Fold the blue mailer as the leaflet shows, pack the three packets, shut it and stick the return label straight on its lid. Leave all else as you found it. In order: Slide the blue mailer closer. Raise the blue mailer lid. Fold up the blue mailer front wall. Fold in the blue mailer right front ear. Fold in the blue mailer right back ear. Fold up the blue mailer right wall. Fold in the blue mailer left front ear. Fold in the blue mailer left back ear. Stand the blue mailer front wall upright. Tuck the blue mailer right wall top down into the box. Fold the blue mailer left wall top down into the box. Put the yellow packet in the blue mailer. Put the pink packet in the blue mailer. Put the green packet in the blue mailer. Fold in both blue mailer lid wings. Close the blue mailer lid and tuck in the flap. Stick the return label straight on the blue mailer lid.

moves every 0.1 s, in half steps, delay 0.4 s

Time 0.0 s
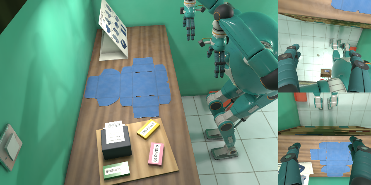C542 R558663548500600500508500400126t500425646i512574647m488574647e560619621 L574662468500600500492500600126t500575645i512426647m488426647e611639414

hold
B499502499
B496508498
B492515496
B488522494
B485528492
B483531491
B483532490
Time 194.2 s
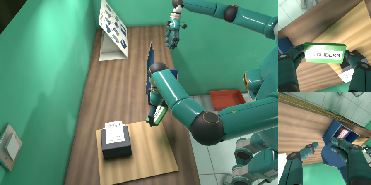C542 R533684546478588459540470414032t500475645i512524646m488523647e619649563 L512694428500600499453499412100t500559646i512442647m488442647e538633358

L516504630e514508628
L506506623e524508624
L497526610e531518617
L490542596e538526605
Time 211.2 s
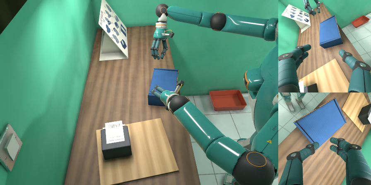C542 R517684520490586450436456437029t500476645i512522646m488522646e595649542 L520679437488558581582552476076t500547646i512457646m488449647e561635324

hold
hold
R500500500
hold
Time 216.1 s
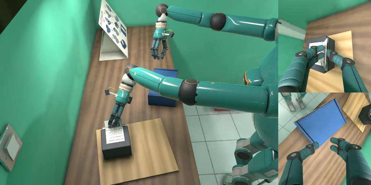C542 R517684520490587451436457436030t500476645i512523646m488522646e596649542 L460700423459568439488562578000t500509646i512492647m488492648e537646408

L502456494t500476485
L503444490t500480488i500517491m500519490
L501430486t500485492i500513494m500514493
L501428486
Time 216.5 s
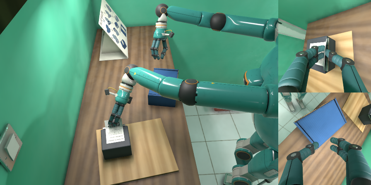C542 R517684520490587451436457436030t500476645i512523646m488522646e596649542 L460699422459568439488562578000t500507644i512494645m488494646e537646407

L503454490
L502486496
hold
hold
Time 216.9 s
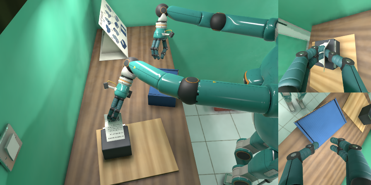C542 R517684520490587451436457436030t500476645i512523646m488522646e596649542 L460687420459568439488562578000t500506644i512495645m488495646e536639402

R504498506507476509500t500505500i500495500m500496500 L518484522505524490500e495472463
R507498511515450517500t500510500m500491500 L541468543512548479500e496454427
R511498511519440520500t500505500m500494500 L554464552514558475500t500483491i500515493m500515493e500458424
R513500513521440518500t500505500i500495500m500496500 L560474559514562473500t500481489i500517491m500517491e501472438
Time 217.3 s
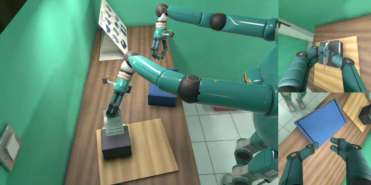C542 R517684520490587451436457436030t500476645i512523646m488522646e596649542 L461681419459568440488562578000t500506644i512494645m488495646e535636400

R513502519521440518500t500503500i500495500m500497500 L563484567514564471500t500478487i500519490m500519490e502482452
R511500519519438520500t500501500i500498500m500500501 L564486573516562471500t500477486i500520489m500520489e503488466
R511498515519438520500t500506498i500496499m500495499 L570486578516562473500e502492480
R511502511519442518500t500501500i500498500m500498500 L574492580514562475500e501500490
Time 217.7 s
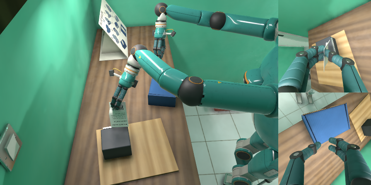C542 R518683522495590457462458417018t500483645i512519647m488516646e594647541 L468676427453577457518556581000t500506644i512494645m488495646e535629389

R507502509513464511500t500506498i500495498m500495498 L578498584511560491500e500504496
R502498504504486504500t500499501i500500501m500500501 L581500589507556511500e500502500
L583508589503552536500
L583514587503550558500
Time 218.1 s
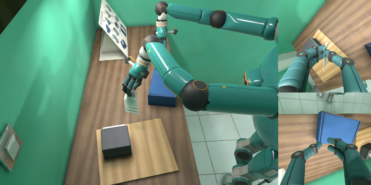C542 R521684526499595469510470405013t500485645i512515646m488515647e595645542 L482674443458590488564539566000t500506644i512495645m488495646e535625381

L584514585505550567500
L582522583505548569500
L576526578505548569500e500532554
L568528574505548569500e502536556
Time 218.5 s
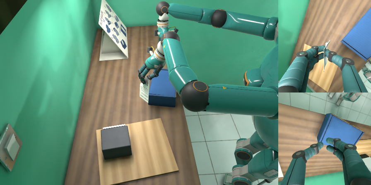C542 R522684527499597474527476407008t500487645i512513647m488512647e596645543 L499674462451586511583543535000t500506644i512495645m488495646e535626381

L561530567504550571500e504546552
L557540561505548567500e504556546
L548546550505532544500e508554547
R500500500 L537554539e512552547
